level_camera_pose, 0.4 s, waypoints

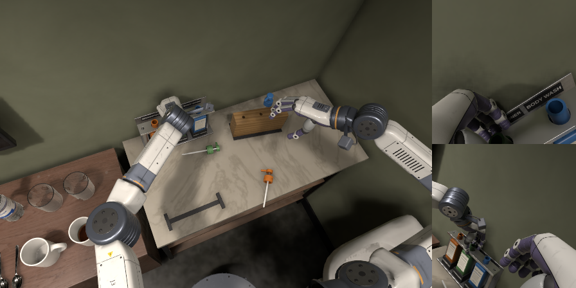R 244 709 410, -47 88 1, -69 -37 62, 62, tips 15 8 124, 21 85 125, 4 86 125, -13 86 122, -28 88 109. L -64 902 539, 7 99 11, 39 7 -92, 36, tips 14 -21 124, 21 -72 125, 4 -72 125, -12 -73 122, -27 -69 110. Camera 1055, 7 90 44, 100 -8 0
R561677352453588501431463562062t500500500i500500500m500500500r500500500l500500500 L484726385507599511539507408036t500500500i500500500m500500500r500500500l500500500

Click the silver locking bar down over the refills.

L484726385507599511539507408038t500502500i500498500m500498500r500498500l500498500
